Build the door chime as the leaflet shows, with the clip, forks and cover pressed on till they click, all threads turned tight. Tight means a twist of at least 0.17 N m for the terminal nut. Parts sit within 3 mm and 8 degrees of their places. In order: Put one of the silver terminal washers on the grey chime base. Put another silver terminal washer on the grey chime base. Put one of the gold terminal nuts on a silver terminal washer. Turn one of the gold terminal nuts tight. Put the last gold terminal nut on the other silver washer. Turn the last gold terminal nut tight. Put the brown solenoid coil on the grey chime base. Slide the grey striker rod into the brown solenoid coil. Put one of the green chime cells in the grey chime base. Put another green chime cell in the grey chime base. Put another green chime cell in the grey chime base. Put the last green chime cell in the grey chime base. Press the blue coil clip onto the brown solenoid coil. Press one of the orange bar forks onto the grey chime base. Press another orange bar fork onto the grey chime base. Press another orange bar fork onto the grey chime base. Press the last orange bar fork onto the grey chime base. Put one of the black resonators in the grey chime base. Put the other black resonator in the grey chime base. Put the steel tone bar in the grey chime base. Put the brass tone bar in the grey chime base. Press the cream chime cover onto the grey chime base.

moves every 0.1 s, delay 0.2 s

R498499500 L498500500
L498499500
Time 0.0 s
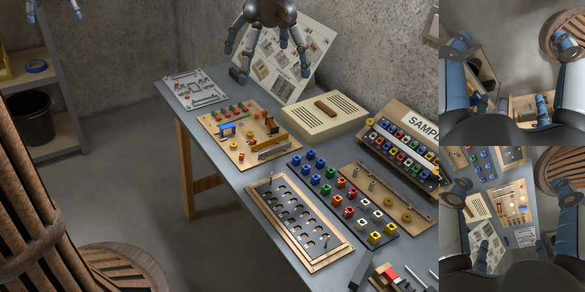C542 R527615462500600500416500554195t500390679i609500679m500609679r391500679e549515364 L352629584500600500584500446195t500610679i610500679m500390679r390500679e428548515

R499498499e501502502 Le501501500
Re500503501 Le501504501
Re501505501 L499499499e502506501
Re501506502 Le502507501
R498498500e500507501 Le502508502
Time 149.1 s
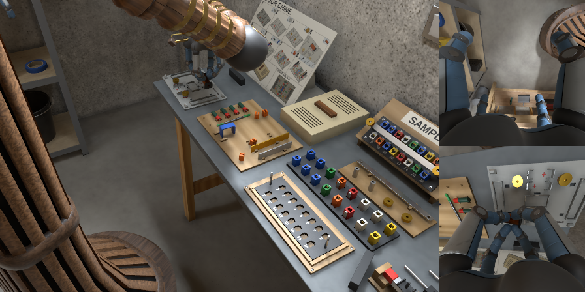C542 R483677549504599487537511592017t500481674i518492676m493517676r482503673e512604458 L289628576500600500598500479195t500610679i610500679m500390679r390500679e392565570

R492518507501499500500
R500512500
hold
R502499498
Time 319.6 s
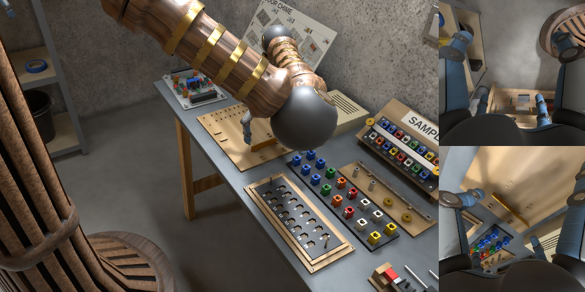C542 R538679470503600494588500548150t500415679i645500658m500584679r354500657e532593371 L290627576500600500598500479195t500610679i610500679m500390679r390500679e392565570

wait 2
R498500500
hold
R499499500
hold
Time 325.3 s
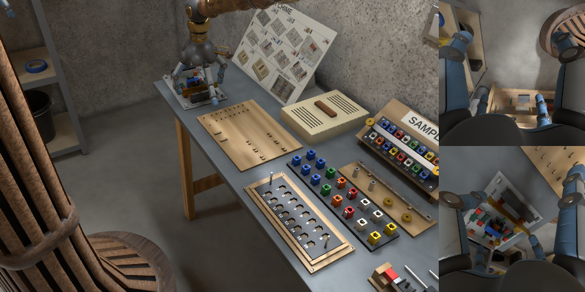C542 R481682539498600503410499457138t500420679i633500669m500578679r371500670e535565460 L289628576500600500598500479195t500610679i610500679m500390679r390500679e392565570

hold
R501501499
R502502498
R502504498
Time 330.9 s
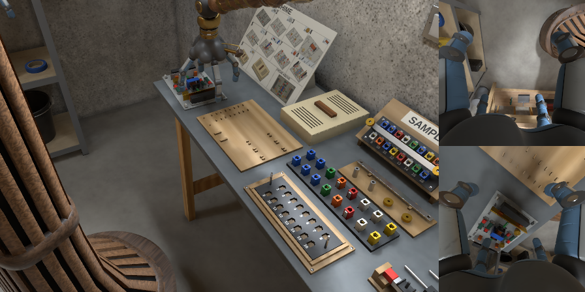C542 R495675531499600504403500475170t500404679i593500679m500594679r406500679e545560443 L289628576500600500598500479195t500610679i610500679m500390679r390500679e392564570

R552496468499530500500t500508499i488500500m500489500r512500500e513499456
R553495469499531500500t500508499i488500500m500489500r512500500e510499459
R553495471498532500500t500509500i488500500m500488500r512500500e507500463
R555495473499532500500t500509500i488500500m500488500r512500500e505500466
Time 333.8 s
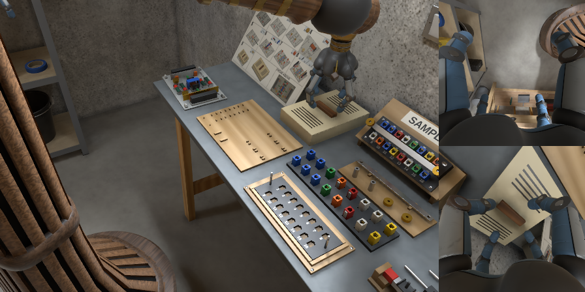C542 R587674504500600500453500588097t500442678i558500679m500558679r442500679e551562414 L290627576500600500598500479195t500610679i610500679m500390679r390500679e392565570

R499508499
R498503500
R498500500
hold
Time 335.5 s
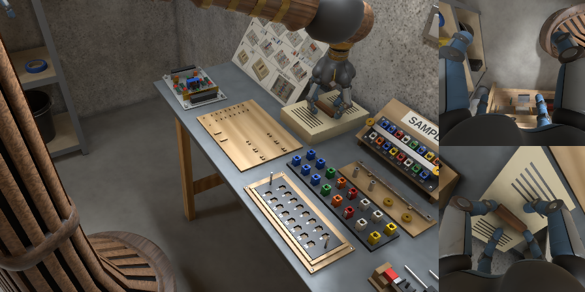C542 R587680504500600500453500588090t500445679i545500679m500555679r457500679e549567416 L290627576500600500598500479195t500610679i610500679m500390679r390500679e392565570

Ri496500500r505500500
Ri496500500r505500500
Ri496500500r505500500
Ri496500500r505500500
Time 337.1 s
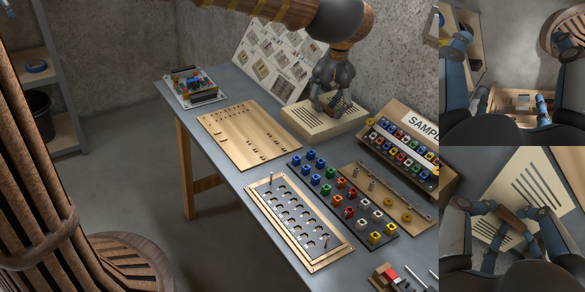C542 R587680504500600500453500588090t500445679i526500679m500555679r480500680e549567416 L290627576500600500598500479195t500610679i610500679m500390679r390500679e392565570

Rt500504499i493500496m500492498r508500496
Rt500514496i481500488m500478493r522500488
Rt500523492i470500479m500466487r533500478
Rt500525491i468500477m500464485r535500475
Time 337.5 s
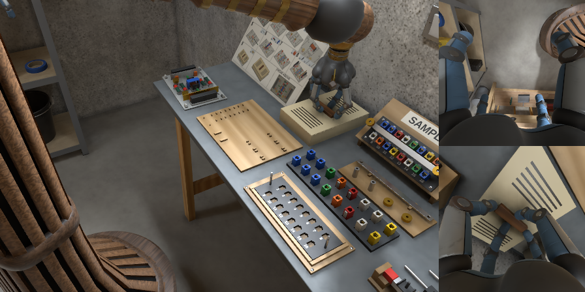C542 R587680504500600500453500588088t500446678i521500679m500553679r481500679e549567416 L290627576500600500598500479195t500610679i610500679m500390679r390500679e392565570

R499496499t500524492i468500478m500465486r534500476
R499493499m499465486e501494505
R499487499i469501479e502491503
R498484499
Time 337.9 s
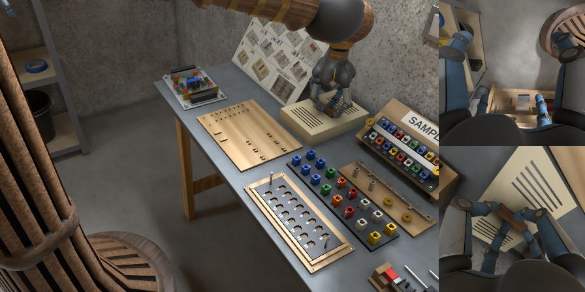C542 R587680504500600500453500588083t500449678i520500677m501551678r484500678e550567415 L290627576500600500598500479195t500610679i610500679m500390679r390500679e392565570

R499488499
hold
hold
hold
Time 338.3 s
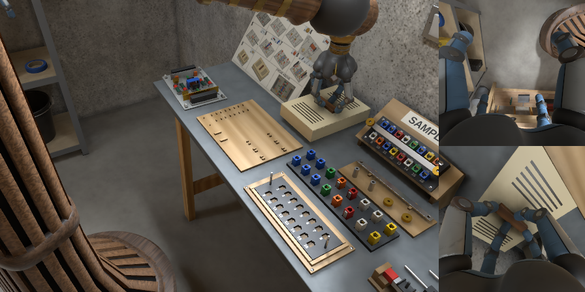C542 R587675504500600500453500588083t500449678i520500677m500551678r484500678e551563414 L290627576500600500598500479195t500610679i610500679m500390679r390500679e392565570

R499486499
R498472498
R492459494e506477488
R483454488e507472481
R471461478e505476470
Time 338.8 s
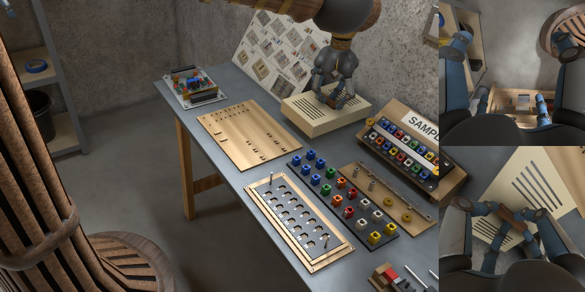C542 R587670503500600500453500588083t500449678i520500677m500551678r484500678e552560412 L290627576500600500598500479195t500610679i610500679m500390679r390500679e392565570

R460474470500499501500e503482466
R451487470500497501500e500490467
R447495476500494501500e499495476
R443500491499489501500e500498495
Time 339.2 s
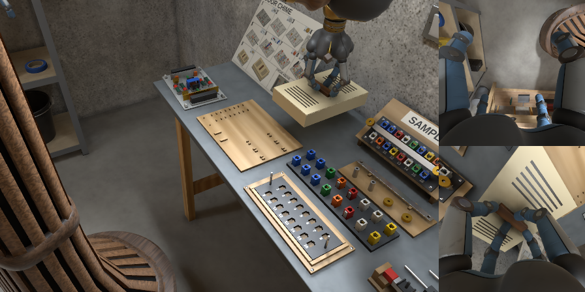C542 R576654495501600500453500588083t500449678i520500677m500551678r484500678e554549398 L290627576500600500598500479195t500610679i610500679m500390679r390500679e392565570

R442500506499485501500e501501512
R442499520499482501500e502501525
R444499527500480501500e501504536
R448499531500478500500e500504542
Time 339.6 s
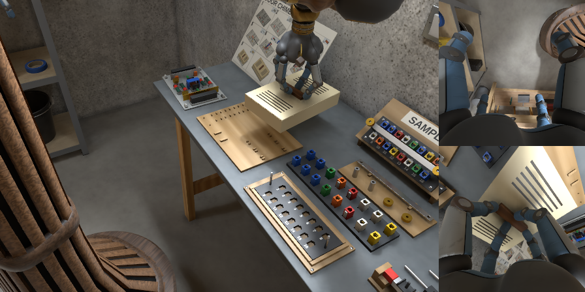C542 R552653491501600500440500580083t500449678i520500677m500551678r484500678e553547393 L290627575500600500598500479195t500610679i610500679m500390679r390500679e392565570

R450499533500477500500e498503548
R451499535500476501500e496503550
R453498537500475501500e493504552
R455499538500475500500e490504554
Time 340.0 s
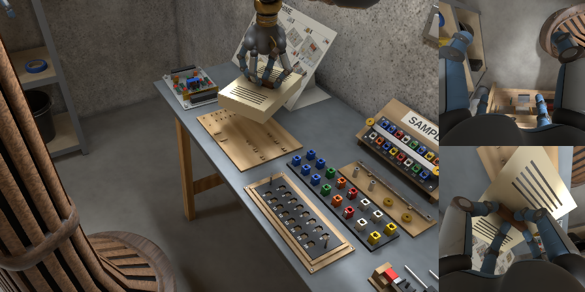C542 R529653505501600500417501556083t500449678i520500677m500551678r484500678e554547409 L290627576500600500598500479195t500610679i610500679m500390679r390500679e392565570

R455499539501475500500i470501480r534501476e487504554
R455499539501476501500e484504553
R455500539501477501500e481505552
R456502538501477500500e477506553
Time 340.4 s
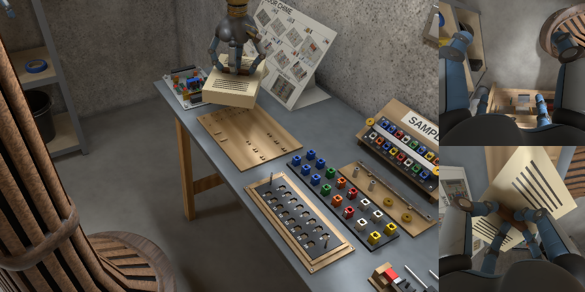C542 R510653522501600500402501521083t500449678i520500677m500551678r484500678e550548433 L290628576500600500598500479195t500610679i610500679m500390679r390500679e392565570

R456503538501478500500e474507552
R457505538501479500500e471508550
R458509537501481500500e469512546
R463516533501484500500e469515540
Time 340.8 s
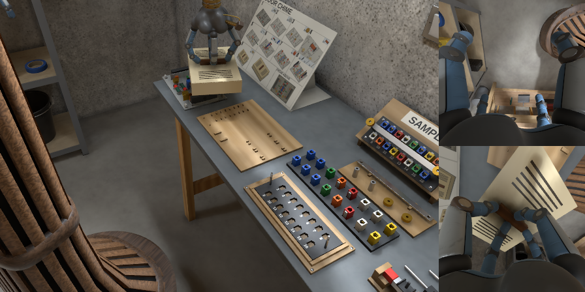C542 R490655541500600500401500485083t500449678i520500677m501551678r484500678e541550456 L289628576500600500598500479195t500610679i610500679m500390679r390500679e392565570

R470523526501487500500e472517531
R483524514502492500500e481516518
R495520503
R502511498
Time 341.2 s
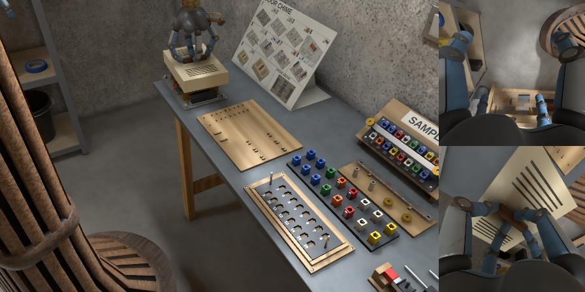C542 R474662556500600500408500460083t500449678i520500677m501551678r484500678e528556474 L289628576500600500598500479195t500610679i610500679m500390679r390500679e392565570

hold
hold
hold
hold
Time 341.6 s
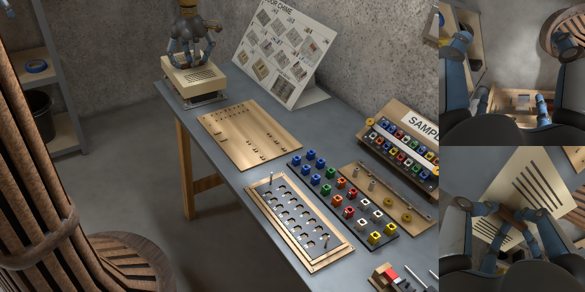C542 R473668557500600501409500458083t500449678i520500677m501551678r484500678e526559475 L290627576500600500598500479195t500610679i610500679m500390679r390500679e392564570

R500499498
R501499497i470502481m498465486
R502499496
hold
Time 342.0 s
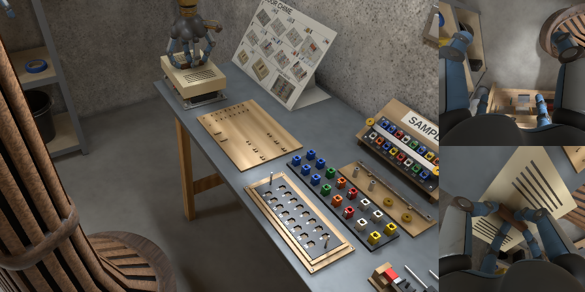C542 R473668557500600501409500458083t500449678i520500677m501551678r484500678e526559475 L289628576500600500598500479195t500610679i610500679m500390679r390500679e392565570

hold
hold
R500502499499500500500
R500505499
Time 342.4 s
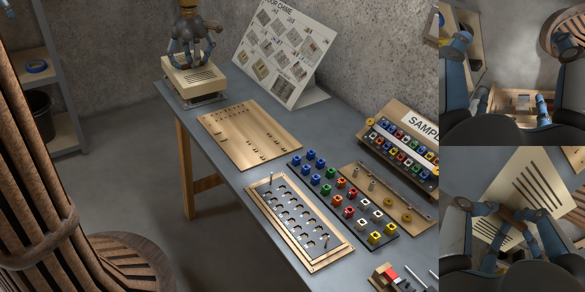C542 R473668557500600501409500458083t500449678i520500678m500551678r484500678e527559474 L289628576500600500598500479195t500610679i610500679m500390679r390500679e392565570

R500508499
R500510499
R500511499
R500512498
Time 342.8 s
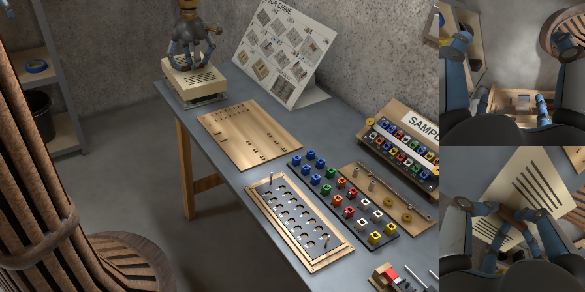C542 R473671557500600500409500458083t500449678i520500678m500551678r484500678e526561475 L289628576500600500598500479195t500610679i610500679m500390679r390500679e392565570

R500511498
R501510499
R501505499
hold
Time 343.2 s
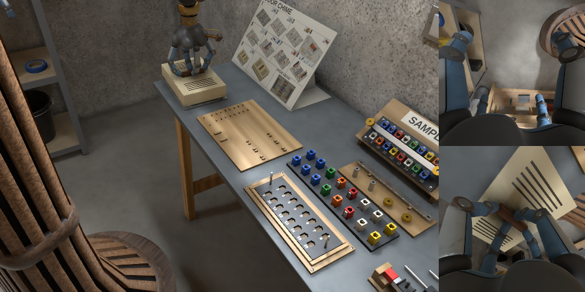C542 R473676557500600500409500458083t500449678i520500678m500551678r484500678e524565475 L289628576500600500598500479195t500610679i610500679m500390679r390500679e392565570

hold
hold
R500501498
R500504498e496501504
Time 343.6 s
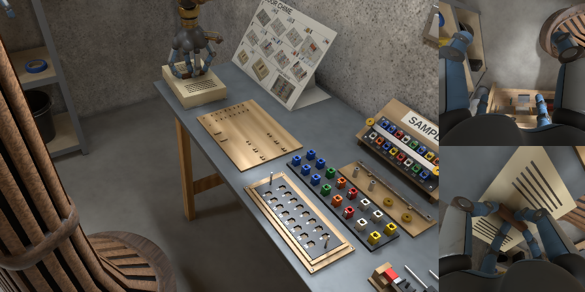C542 R473678557500600500409500458083t500449678i520500678m500551678r484500678e524566475 L289628576500600500598500479195t500610679i610500679m500390679r390500679e392565570

R500506498
R500508498
R500510498
R500513498i468500478m500465486r534500476
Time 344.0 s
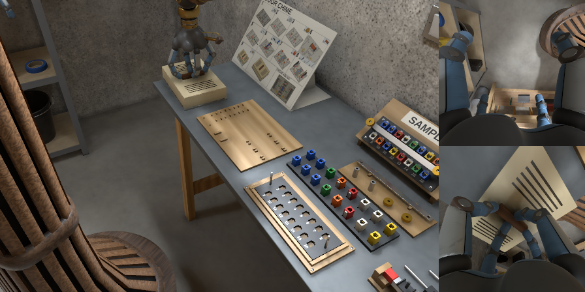C542 R473679557500600501409500458083t500449678i520500678m500551678r484500678e523565476 L289628576500600500598500479195t500610679i610500679m500390679r390500679e392564570

R500514498
R500516498
R500516498
R500516498
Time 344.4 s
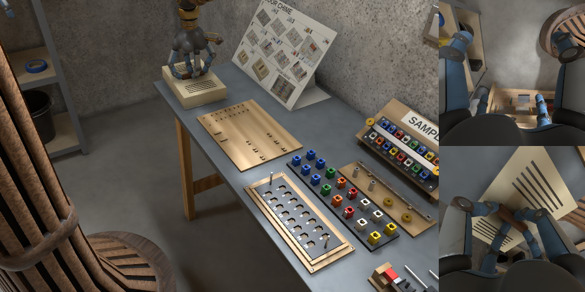C542 R473679557500600501409501458083t500449678i520500677m501551678r484500678e523566476 L289628576500600500598500479195t500610679i610500679m500390679r390500679e392564570

hold
hold
R500506497t500519494i473500483m499469490r529499481
R500499497t500513496i480500489m499478494r521499487
R500498498t500505499i493500497m500492498r508500496
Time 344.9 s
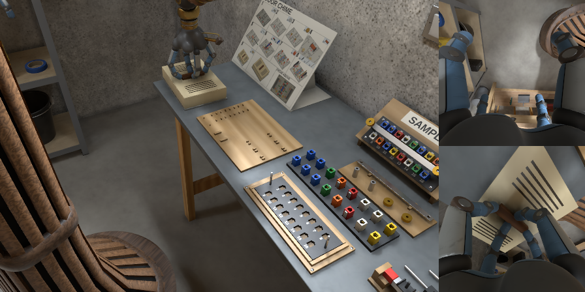C542 R473679557500600501409501459083t500449678i520500677m501551678r484500678e523566476 L289628576500600500598500479195t500610679i610500679m500390679r390500679e393565570

Rt500499500i501500500m501500500r500500499
Rt500499500m500501500r499500500
Rt500498499i501500499m500501499r499500499
Ri502500499m500501499r499500499
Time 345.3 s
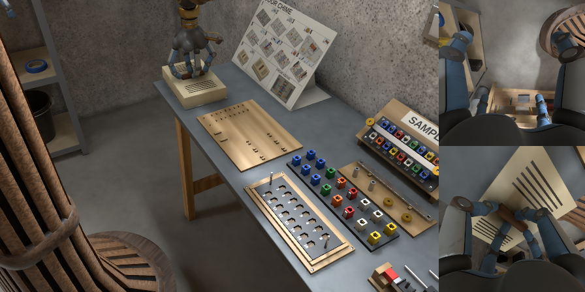C542 R473678557500600500409500458087t500447678i522500678m501553678r482501678e524566475 L289628576500600500598500479195t500610679i610500679m500390679r390500679e392565570

Rt500495500i507500500m500505500r493500499
Rt500489501i519500501m500511501r479500500
Rt500487501i526500501m499513501r474500501
Rt500493501i527500501m499508501r475500501
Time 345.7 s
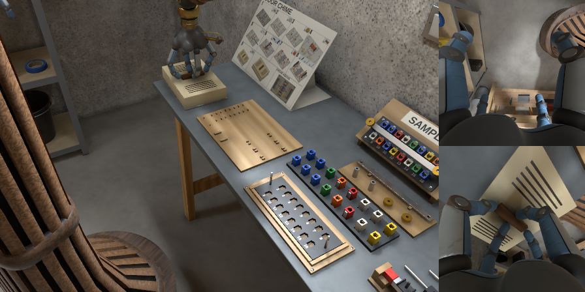C542 R473678557500600500409500458099t500441678i530500678m501559678r474500677e524566475 L289628576500600500598500479195t500610679i610500679m500390679r390500679e392564570

Rt500499501i519500501m499502501r479500501
Rt500502500m500498500r485500500
Rt500503500m500496500
Rt500504500m500496500
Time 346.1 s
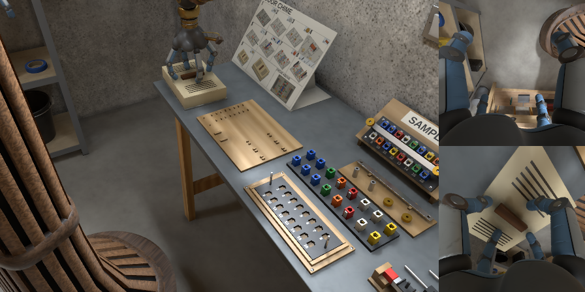C542 R473678557500600500409500458112t500435679i557500679m500566679r445500679e524566475 L289628576500600500598500479195t500610679i610500679m500390679r390500679e392564570

Rt500504500m500495500
Rt500504500m500495500
Rt500504500
hold
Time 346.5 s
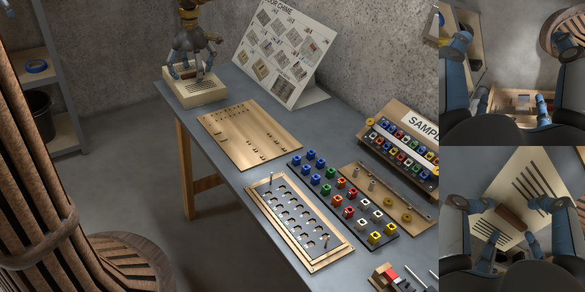C542 R473678557500600500409500458102t500439679i558500679m500560679r442500678e524566475 L289628576500600500598500479195t500610679i610500679m500390679r390500679e392564570

R500498498t500501500
R500494498
R500488499
R500477498e503486503
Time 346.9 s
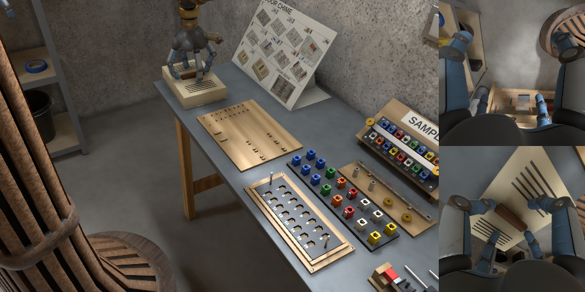C542 R473678557500600500409500458097t500442679i558500679m500559679r442500678e524566475 L289628576500600500598500479195t500610679i610500679m500390679r390500679e392564570

R499466497e506479502
R494459496e506478501
R488457493e505480500
R483459489e503479502
